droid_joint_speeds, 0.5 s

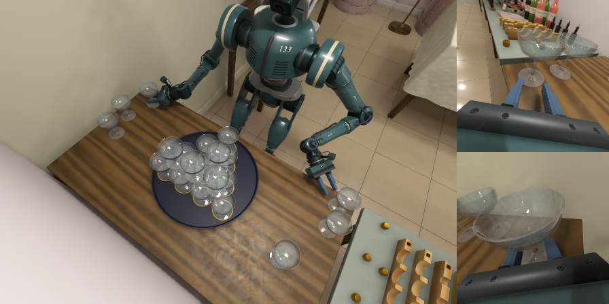R joints -14 29 1 113 -37 -78 -102, 387 -508 34, 41 -83 -37, -90 -44 -1, 37. L joints -23 45 -9 123 -33 -87 -87, 348 483 39, 47 80 -37, 86 -51 0, 38. Torso joints 373. Base. Camera 903 290 937, -45 -26 -86, -55 84 3

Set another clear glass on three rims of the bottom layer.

[0.00, 0.00, 0.00, 0.00, 0.00, 0.00, 0.00, 0.93, 0.00, 0.00, 0.00, 0.00, 0.00, 0.00, 0.00, 0.65, 0.000, 0.000, 0.000, 0.000]
